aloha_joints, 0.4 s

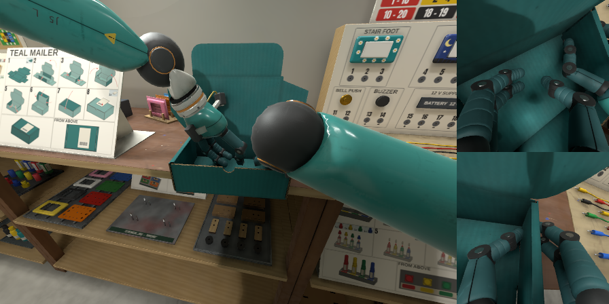R joints 43 21 -49 102 -13 -92 139, 548 -104 870, 80 -24 -56, -4 -94 35, 5, tips 0 -22 144, 12 3 146, -12 -3 145. L joints 90 43 -96 88 -86 35 -62, 533 13 869, 22 -47 -86, -57 -78 27, 24, tips 0 21 145, 12 -20 147, -12 -20 146. Torso joints 486. Base. Head 3 29. Camera 197 5 1071, 88 4 -48, 5 -100 0
[1.567, 0.755, -1.672, 1.529, -1.497, 0.602, -1.078, 0.19, 0.000, 0.021, 0.145, 0.012, -0.020, 0.147, -0.012, -0.020, 0.146, 0.757, 0.371, -0.861, 1.774, -0.229, -1.610, 2.427, 0.04, 0.000, -0.022, 0.144, 0.012, 0.003, 0.146, -0.012, -0.003, 0.145, 0.486, 0.000, 0.000, 0.000, 0.049, 0.500]

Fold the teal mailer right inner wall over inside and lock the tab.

[1.578, 0.765, -1.671, 1.544, -1.496, 0.611, -1.069, 0.26, 0.000, 0.023, 0.145, 0.012, -0.022, 0.147, -0.012, -0.034, 0.149, 0.745, 0.375, -0.844, 1.782, -0.225, -1.591, 2.445, 0.00, 0.000, -0.008, 0.139, 0.012, -0.011, 0.139, -0.012, -0.015, 0.139, 0.484, 0.000, 0.000, 0.000, 0.049, 0.500]
